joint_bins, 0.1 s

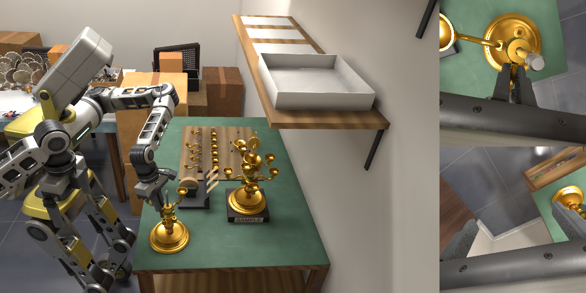R joints 156 73 -114 118 -54 115 -131, 280 -319 348, 0 0 -100, 0 100 0, 110. L joints 105 1 -103 94 -91 74 79, 409 -86 141, 24 -6 -97, -25 -97 0, 9. Torso joints 428. Base. Camera 735 -818 966, -14 80 -58, 98 21 5

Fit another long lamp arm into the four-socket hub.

128 128 128 128 128 128 128 255 128 128 128 128 127 128 129 1 128 128 128 128
